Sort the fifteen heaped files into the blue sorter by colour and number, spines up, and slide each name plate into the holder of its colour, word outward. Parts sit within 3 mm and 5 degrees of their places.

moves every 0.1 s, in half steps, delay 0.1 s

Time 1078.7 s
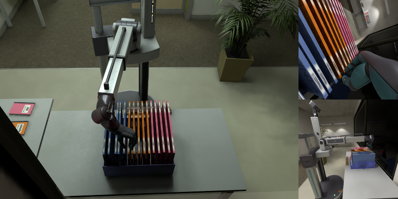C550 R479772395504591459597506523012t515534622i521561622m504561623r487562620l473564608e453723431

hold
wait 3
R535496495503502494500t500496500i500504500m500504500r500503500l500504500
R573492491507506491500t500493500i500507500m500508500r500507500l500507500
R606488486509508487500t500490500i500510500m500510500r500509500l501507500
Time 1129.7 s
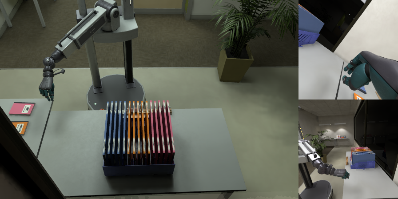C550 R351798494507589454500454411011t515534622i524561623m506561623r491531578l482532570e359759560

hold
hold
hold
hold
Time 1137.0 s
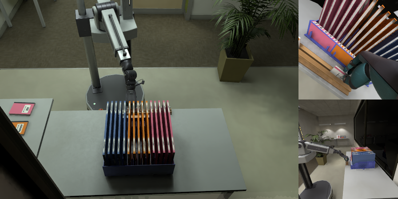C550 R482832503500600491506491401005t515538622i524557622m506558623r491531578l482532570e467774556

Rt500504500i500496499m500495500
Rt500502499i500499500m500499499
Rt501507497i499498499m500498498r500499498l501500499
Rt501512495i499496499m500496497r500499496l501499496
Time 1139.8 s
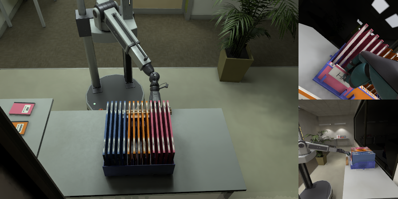C550 R522822489501589455503455411000t515540622i524555621m506555623r492528565l483531557e503780554

hold
hold
hold
R500502498
R500504498
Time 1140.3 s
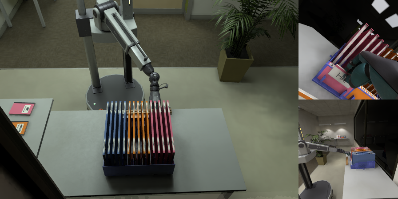C550 R522822489501589455503455411000t515540621i524555621m506555623r492528565l483531557e503780553

R498510496
R498514496
R498516496
R498514498
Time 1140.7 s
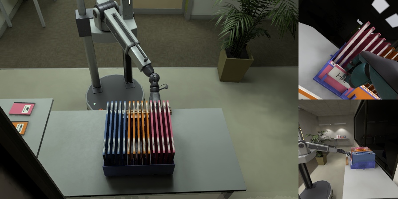C550 R522824488501589455503455411000t515540621i524555621m506555623r492528565l483531557e503782553

R498510498
hold
hold
R498502496t501505498i499496499m500497498
R499500494t500499500i500499500m500499500r500500499
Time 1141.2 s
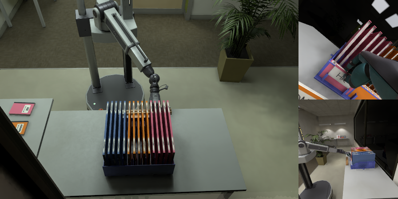C550 R522825488501589454503454411001t515540621i525556621m506555623r492528565l483531557e503783553

R499498494i500501500m500501500r500500501
Rm500501500r499500500
Rt500500499i500501500m500502500r500500499
Rt500499500i500501500r500500499
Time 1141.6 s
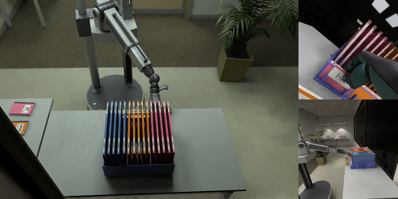C550 R522825488501589454503454411004t515538622i525557622m506557623r492528566l483531557e503783553

Rt500497500i500504501m500504500
Rt500496500
Rt500498500m500503500r500500502l500500502
Rt500499500i499501500r500501506l499500505
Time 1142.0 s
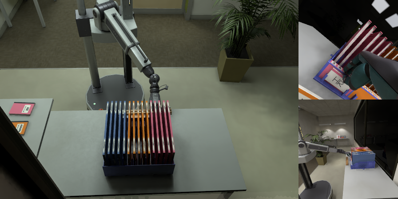C550 R522825488501589454503454411011t515535621i525561623m506560623r492528566l483531557e503783553

hold
Rr500500505l500501509
R500496502t500497501i500502501m500502500r499502506l500501509
R508478521508500499500m500503500r499502506l500502507
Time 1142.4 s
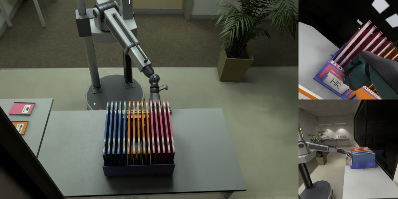C550 R522825488501589454503454411012t515534622i524562623m506561623r492529574l482531566e503782553

R522462542518500500500l500501503
R543468554536498501500t500499500i500501500r500501501l500501502
R561490554550498503500
R561514552548496502500
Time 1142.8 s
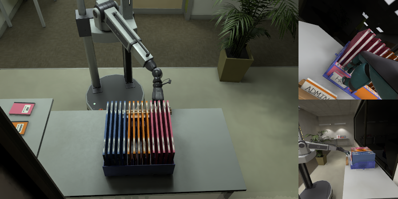C550 R530820499501597475503475403017t515532622i524563623m506564623r491531578l482532570e510770555

R542528546534496501500l500500501
R521522528518498500500
hold
hold
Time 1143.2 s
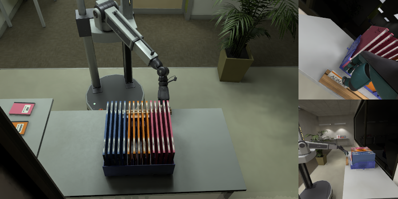C550 R537824506501600491505491401017t515532622i524564623m506564623r491531578l482532570e515769555

R498498498502500500500
hold
R498500498
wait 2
R496516500t500502500i500497500m500498500
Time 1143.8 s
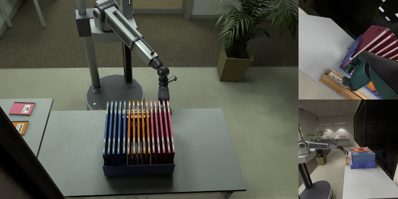C550 R537824506500600491505491400017t515532622i524564623m506564623r491531578l482532570e515769555

R494532501t500506500i500494499m500494500
R492538501i500494499
R492536499t500505500i500495499m500494500
R494522499t500505500i500495499m500494500
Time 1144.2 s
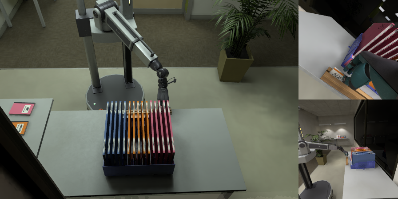C550 R535830507500600491505491400006t515537622i524558622m506559623r491531578l482532570e514775555

Rt500505500i500495499m500494500
Rt500503500i500496499m500495500
Rt501505497i499498499m500498498r500500499
Rt501510495i498497499m499497497r500499496l501500497
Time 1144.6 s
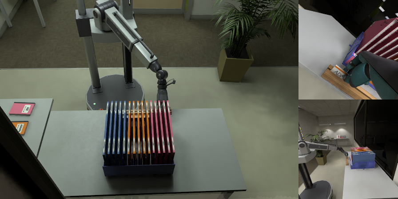C550 R535832507500600491505491400001t515538623i524554621m507554624r491531578l482532570e514775555

Rt502514493i498496498m499495496l502499496
Rt501512495r500499496
Ri499494498r500499496l502500496
R498496498t501510496r500499496l501499496
